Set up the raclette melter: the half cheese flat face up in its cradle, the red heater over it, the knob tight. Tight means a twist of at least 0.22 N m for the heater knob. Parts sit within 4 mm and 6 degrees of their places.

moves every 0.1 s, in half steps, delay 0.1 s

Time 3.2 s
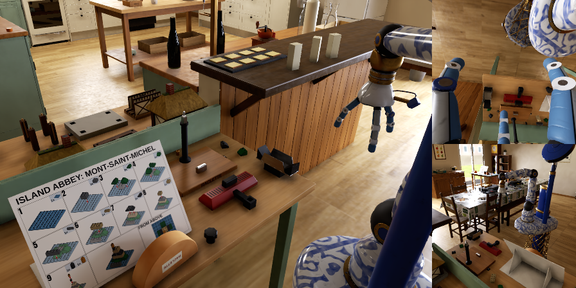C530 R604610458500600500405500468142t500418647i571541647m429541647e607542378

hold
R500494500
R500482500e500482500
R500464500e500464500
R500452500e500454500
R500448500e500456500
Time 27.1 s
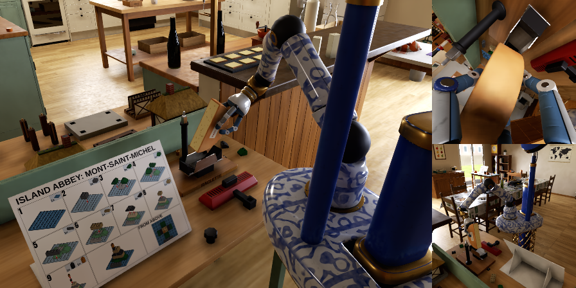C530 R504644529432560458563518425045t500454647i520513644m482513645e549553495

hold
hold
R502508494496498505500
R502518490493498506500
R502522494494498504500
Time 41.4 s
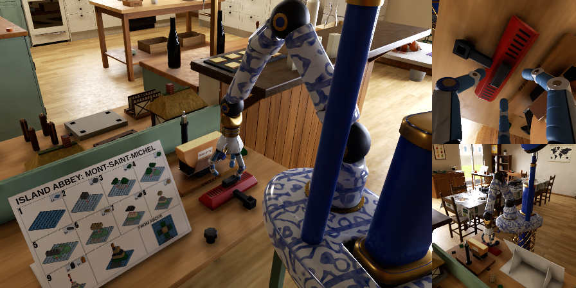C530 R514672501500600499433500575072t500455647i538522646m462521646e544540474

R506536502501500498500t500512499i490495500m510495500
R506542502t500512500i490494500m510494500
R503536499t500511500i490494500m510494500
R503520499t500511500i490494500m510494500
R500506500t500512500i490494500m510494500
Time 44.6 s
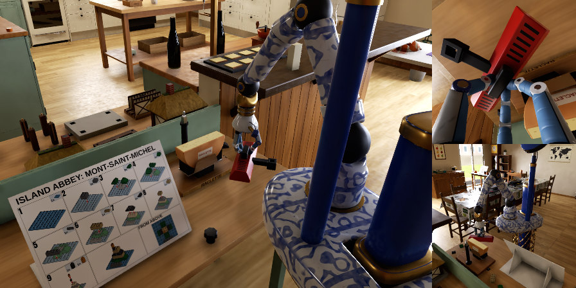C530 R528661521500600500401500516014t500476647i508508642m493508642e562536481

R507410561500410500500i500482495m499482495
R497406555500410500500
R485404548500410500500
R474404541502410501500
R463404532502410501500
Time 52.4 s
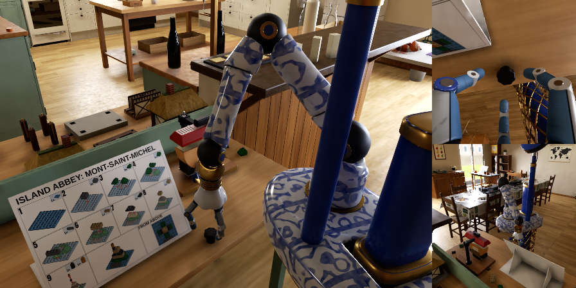C530 R497679440500600500600500500078t500453646i540523646m459523646e530547467

hold
R499500502
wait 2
R500498500
hold
R500502500t500503500i498499500m502499500
R505516504t500508500i493496500m507496500
R508530506t500512500i490494500m510494500
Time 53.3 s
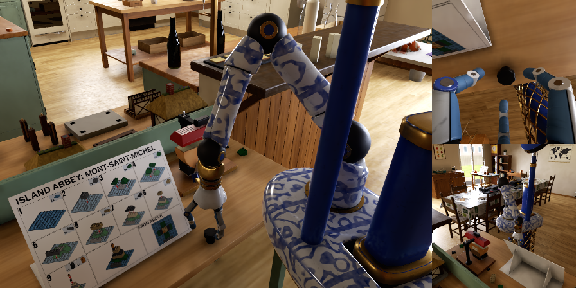C530 R497679440500600500600500500077t500454646i540523646m459523646e530547468

R507536503t500512500i490494500m510494500
R504532502t500512500i490494500m510494500e477516486
R502520501t500512500i490494500m510494500e485510489
R500506500500500500500t500512500i490494500m510494500e496502494
Rt500505500i492495500m509495500e499500497
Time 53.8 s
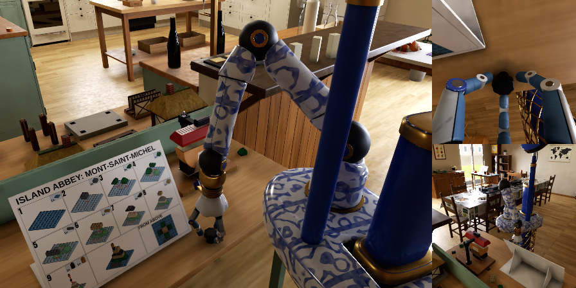C530 R499687441500600500600500500045t500471647i527515647m473515646e525551465

Rt500502500i496498500m501499500
Rt500505498i494497497m506496497
Rt500515494i484491492m516491492
Rt500522489i475486485m526485485
Rt500523489i474485484m528484484
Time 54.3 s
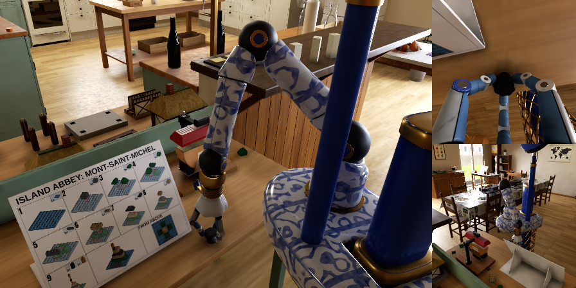C530 R498687441500600500600500500034t500476647i521512646m477513647e524551465

Rt500522489i474485484m527484484
hold
hold
R500474500
R499448502
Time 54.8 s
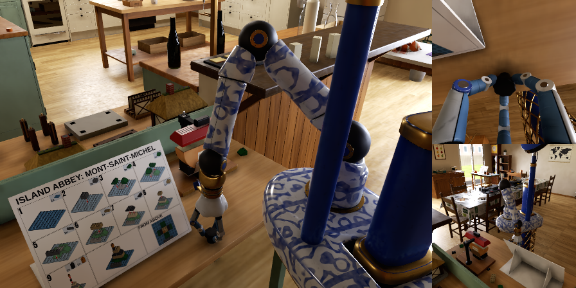C530 R498686441500600500600500500032t500478646i521512646m478513646e524551465

R500426506500502500500
R497414512500506500500
R493402523500512500500
R492398536498514499500
R488400551499516497500
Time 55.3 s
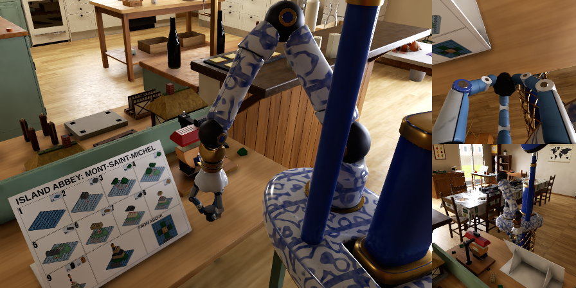C530 R498664445499600500600501494032t500478646i521512646m478513646e540540469

R483406562501518498500
R479412571500518500500e560474497
R481418579500518500500
R478426586500518500500
R475434591500518500500
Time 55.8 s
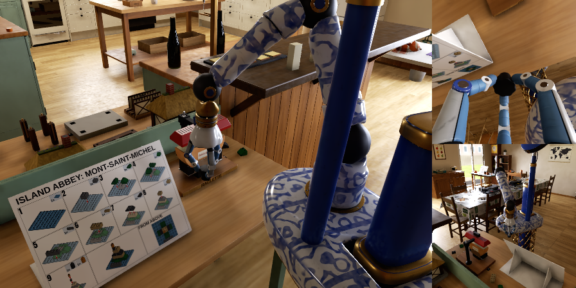C530 R493641462500600500598500479032t500478646i521512646m478513646e558532470

R475440598501518498500i473486484m527483483
R476444600501520498500
R475450602500520500500
R473456601500518500500
R474462604502518501500
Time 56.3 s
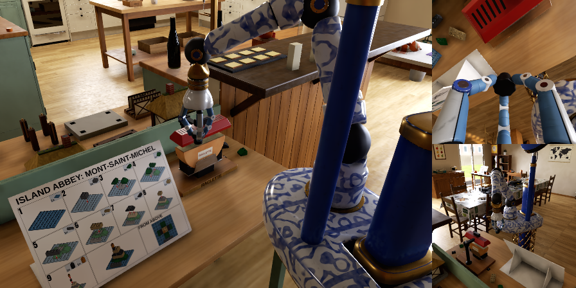C530 R487626488500600500593500462032t500478646i521512646m478513646e562533476

R474466606503518499500
R473470608503518499500
R473476608502518501500
R473482608502518501500
R474488610502518501500
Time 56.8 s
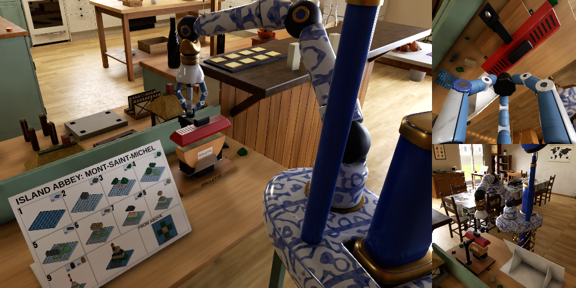C530 R480617516500600500585500447032t500478646i521512646m478513646e556542487

R472498610502516501500
R472510605502516501500
R479526582502512501500
R485536557502508501500
R492526529
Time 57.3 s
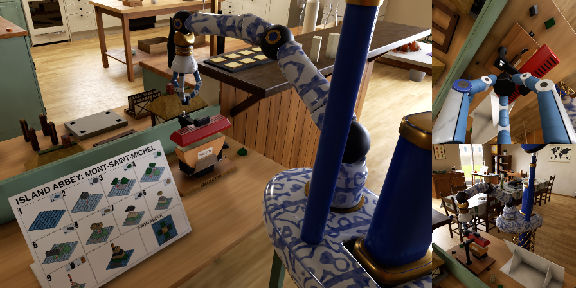C530 R474620542501600500577499437032t500478646i521512646m478513646e543560498

hold
hold
hold
R497510501
R496522500
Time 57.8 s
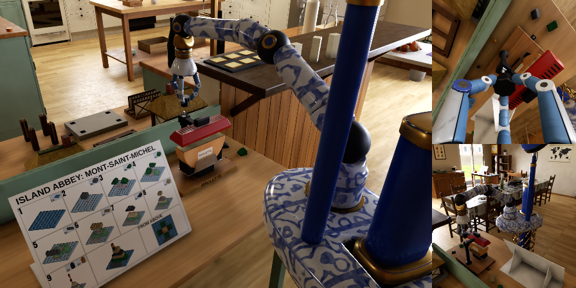C530 R473622544500600501577500436032t500478646i521512646m478513646e540564499

R496528498
R499528497
R500528500
R500528500
R500518500
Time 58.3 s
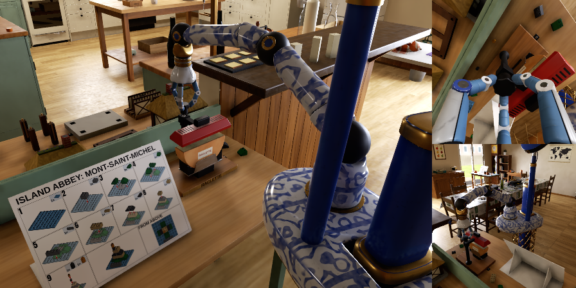C530 R472630544500600501577500436032t500478646i521512646m478513646e541565500

R500506500501500498500
hold
hold
R502504501500548500500
R502504501500596500500
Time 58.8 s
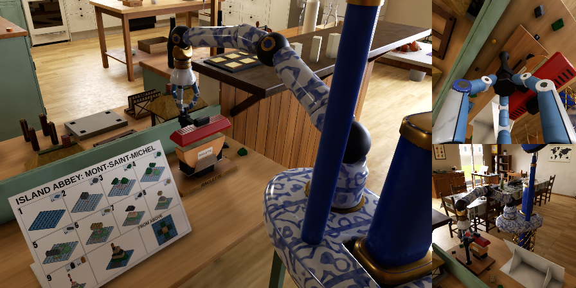C530 R472631544501600501574500433032t500478646i521512646m478513646e540566500

R502504501500616500500
R503504499500618500500
R501504498500620500500
R501504498500620500500
R501504498500620500500
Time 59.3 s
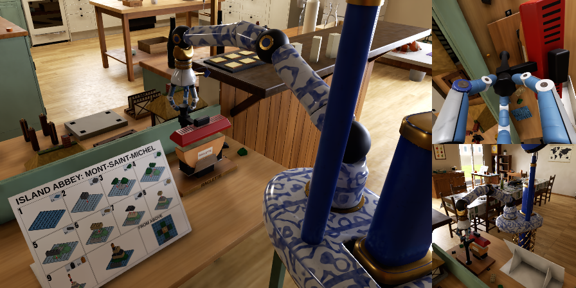C530 R473631544500600501479501402032t500478646i521512646m478513646e539563497

R499504497498618499500
R498504499498620499500
R498506499500620500500
R498506499500618500500i473487485m526482484
R496506498500618500500
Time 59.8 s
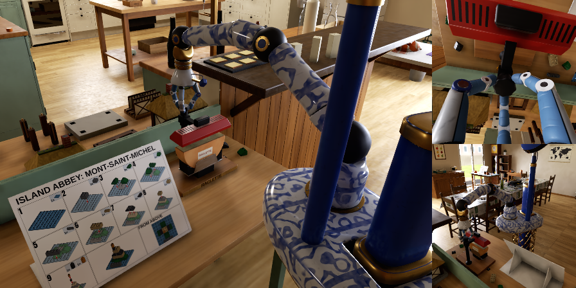C530 R473631543500600502404501472032t500478646i521512646m478513646e536561493

R496506498500620500500
R496506500499620502500
R496506500499620502500
R496506500499618502500
R497506501500618500500
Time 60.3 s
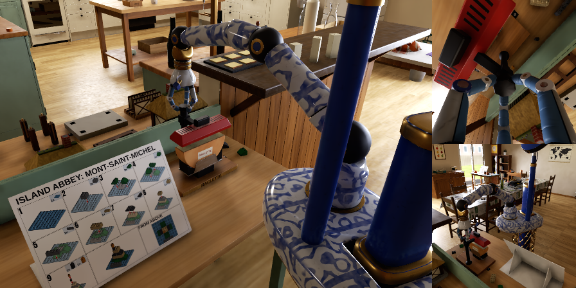C530 R472631543501600501431499572032t500477646i521512646m478512646e533560490

R497506503500620500500
R497506503500620500500
R497506503499618502500
R497506503501620503500
R498506504502620501500
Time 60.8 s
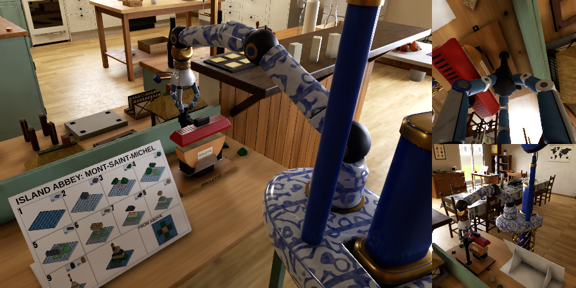C530 R472631543500600501531499595032t500477646i521512646m477512646e530561487

R498506504500620500500
R498506504500618500500
R499506502500620500500
R501508503500620500500
R501508503500620500500
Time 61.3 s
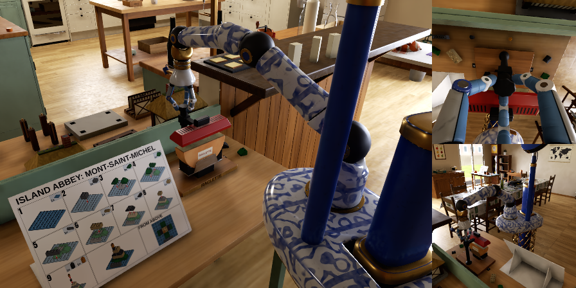C530 R472631544500600501598500517032t500478646i521512646m477512646e527562484

R502508501500614500500
R500508500501588498500
R500506500501560498500
R500508500500546500500
R500508500500544500500
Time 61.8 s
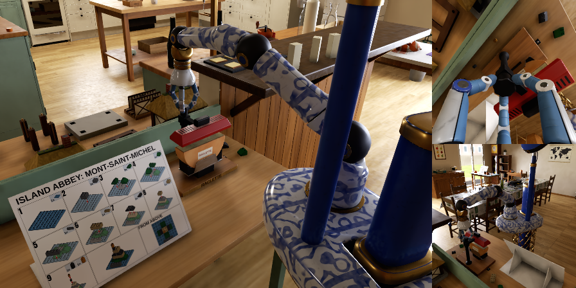C530 R472631544500600501581500442032t500478646i521512646m478513646e524563482

R503512499499544497500e468522474
R500510500501536498500e452534463
R498508499i475485484m528485484e468526474
Re488510493
hold
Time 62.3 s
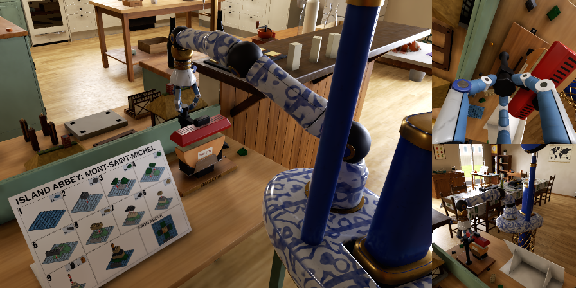C530 R472631544500600501562501422032t500478646i521512646m478513646e518566476

hold
R500504500t500512495i485491493m516491493
R499502497t500501500i498499500m502499500
R499498497t500499500i501500500m499500500
R499496497500492500500t500499500i501501500m499501500
R499496497498456499500t500499499i501501499m499501499
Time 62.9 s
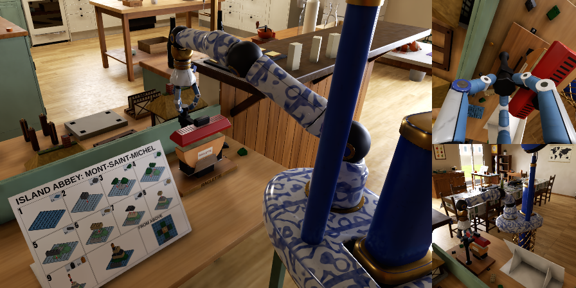C530 R472630544501600501562501422035t500476647i522512646m477513646e518566476

R501496498498416499500t500498499i501501499m498501499
R500498500500394500500t500491500i507504500m493504501e505494504
R498500499500388500500t500489500m494503501
R501500498500390500500t500492501m496503501
R502498501500390500500t500497500
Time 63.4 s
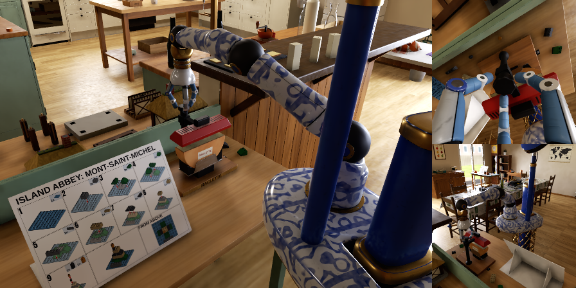C530 R472630543501600501598499482049t500468646i528516646m471516646e520565477

R502498501500390500500m499501500
R498500499498390499500t500501500
R500500500498390499500
R500498500500390500500
R500498500500390500500
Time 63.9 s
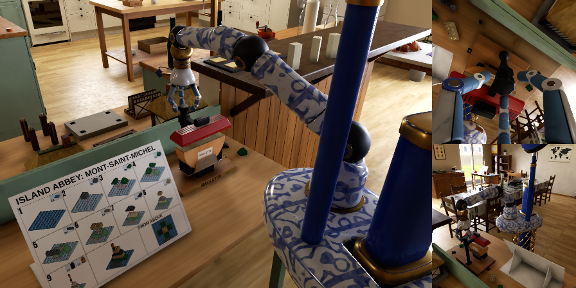C530 R472630543501600501559499581054t500465646i530517646m470518647e524562480

R500500500500390500500
R500500500498390499500
R501498498498390499500
R500500500500390500500
R500500500500390500500e507498505
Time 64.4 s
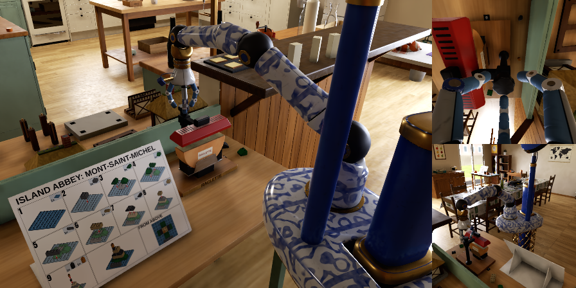C530 R472630543501600501472499596054t500465646i530517646m470518647e526561483

R502500501498390499500
R500500500498390499500
R500500500500390500500
R500498500500390500500
R501498498500390500500
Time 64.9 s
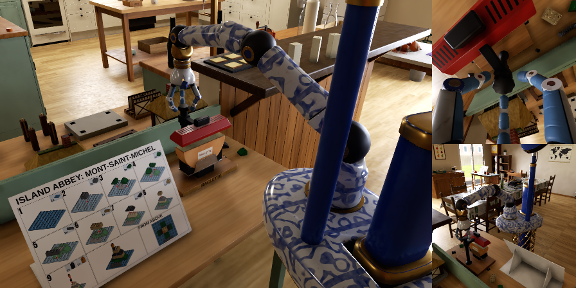C530 R472630544501600501404500528054t500465646i530517646m470518647e528561485

R502500501500390500500
R500500500500390500500
R500498500500390500500
R500498500500390500500
R500500500500390500500
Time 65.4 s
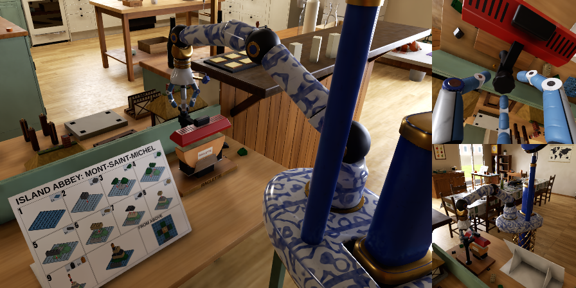C530 R472630543501600501426501433054t500465646i530517646m470518647e532561488

R500500500500390500500
R500500500500390500500
R503500499500392500500
R501500498500394500500
R500498500500416500500e503500503
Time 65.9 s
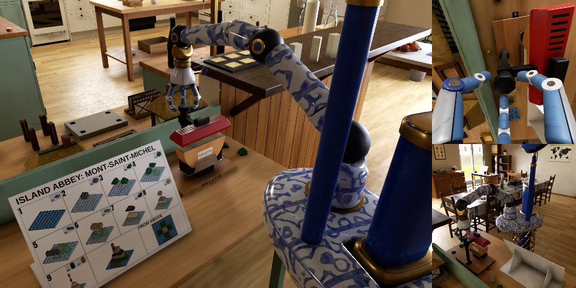C530 R472630543501600501517501402054t500465646i530517646m470518647e534561492

R500498500500442500500
R500500500500456500500
R502500501500458500500
R502500501500460500500e519508523
R500498500500474500500
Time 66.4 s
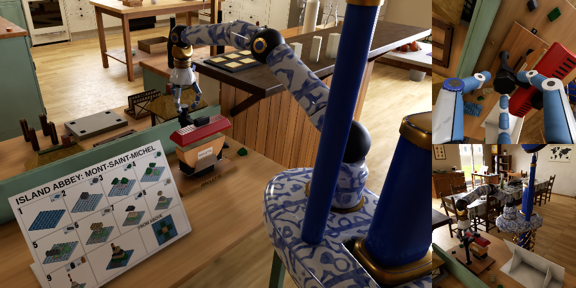C530 R472630543501600501569500427054t500465646i530517646m470518647e535561493

Re512506513
R501500498500498500500
hold
R500500500
hold
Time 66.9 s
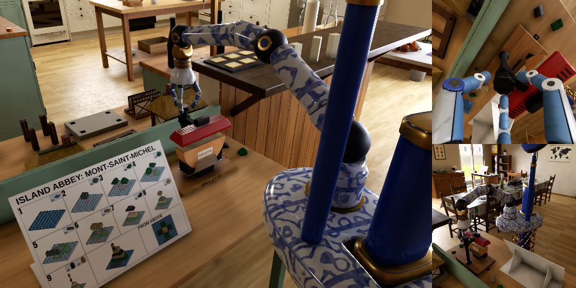C530 R472630543501600501577500436054t500465646i530517646m470518647e538562496

Rt500502500i499499500m502499500
R500500500500502500500t500508500i494496500m507496500
Rt500512500i490494500m510494500
R500500500500504500500t500511500i490494500m510494500
R500502500t500503499i496498499m504498499
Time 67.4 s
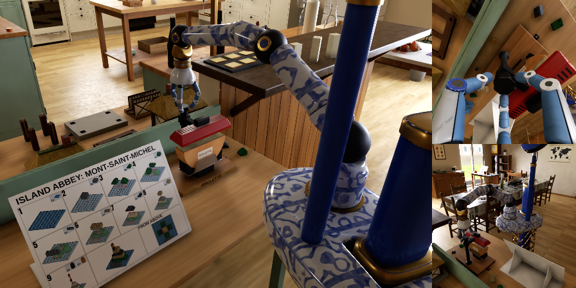C530 R472630543501600501576500435042t500472647i526515646m475515647e538563496

R500502500500504500500t500508496i489494495m512493494
R500502500500508500500t500516492i479488488m522487487
R500502500500542500500t500521489i473485484m527484483
R500500500500582500500t500520491i474486485m526484485
R500500500500604500500
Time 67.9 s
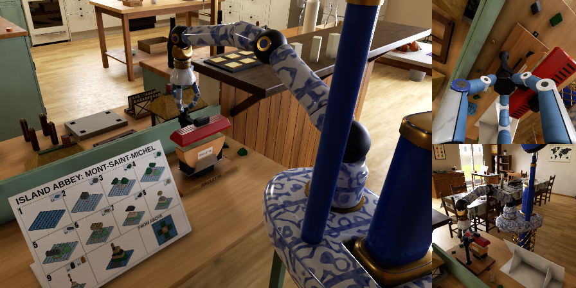C530 R472631543501600501566500425032t500477645i522511645m479513646e537563496

R500500500500610500500i474487485
R500500500500610500500
R500500500500610500500m525484485
R500500500500612500500
R498500499500610500500
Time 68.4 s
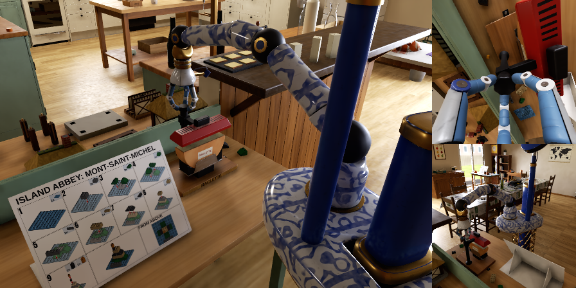C530 R472631543501600501465501406032t500477645i522511645m479513646e535561492

R498500499500610500500
R498502499500610500500
R498502499500610500500
R498502499500610500500i473489485
R497502501500610500500
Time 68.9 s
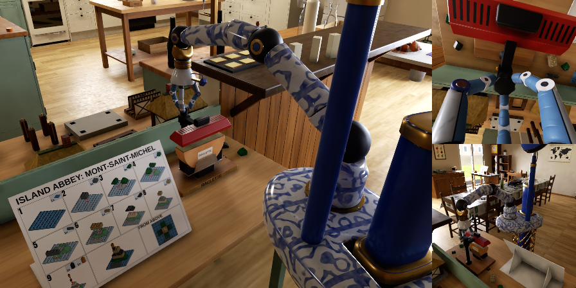C530 R472631543501600501404501470032t500477645i522511645m479512646e533560490

R497502501500610500500
R497502501502610501500
R497502501502608501500
R497502501500608500500
R497502501500610500500
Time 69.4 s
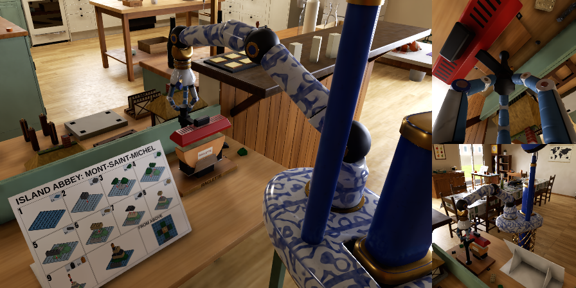C530 R472631543501600501424500565032t500477645i521511645m479512646e530560487

R499502502502610501500
R499502502502610501500
R499502502502610501500
R499502502500610500500
R499502502500610500500
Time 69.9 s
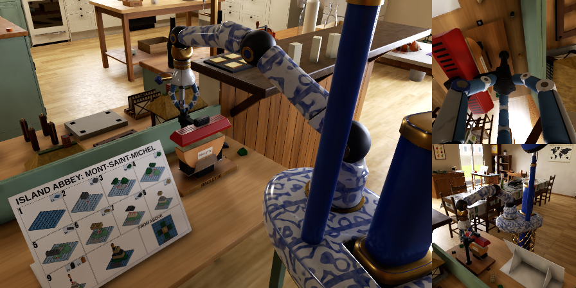C530 R472630543501600501514499599032t500477645i521512645m478512646e527561484

R500502500502610501500
R500502500502610501500
R500502500502610501500
R502504501500610500500
R500504500500608500500
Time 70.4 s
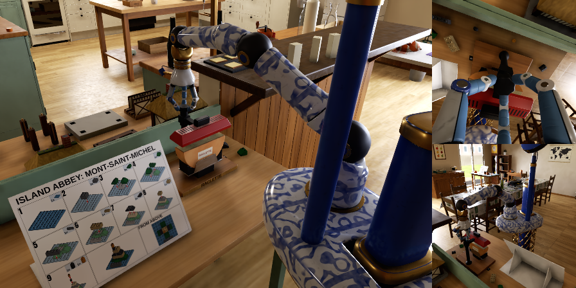C530 R472630543500600501591499540032t500477645i521512645m478512646e525562482

R500504500500608500500
R500504500501608498500e485512483
R500504500501588498500
R501504498500564500500
R501504498500552500500
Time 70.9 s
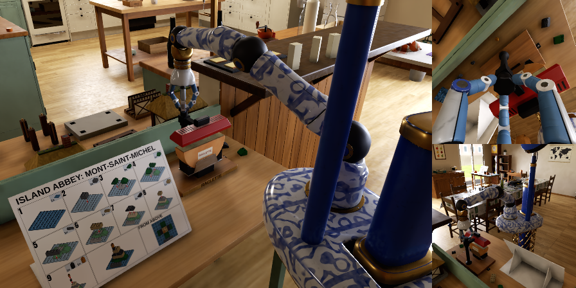C530 R472630544501600501586500450032t500477645i521512645m479512646e522564479

R501506498501550498500e485512489
R501504498501538498500e475520481
R498504499500520500500
hold
R501504498
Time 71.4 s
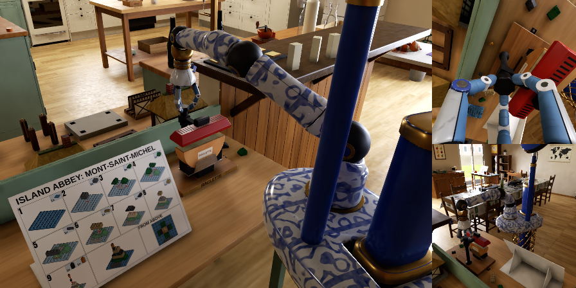C530 R472630544500600501562501421032t500477645i521512645m479512646e518566476

hold
hold
Rt500510496i486493494m514491494
R498502499t500501500i499500500m501500500
R498500499t500499500i501500500m499500500
R501500498498490499500t500498500i501501500m499501500
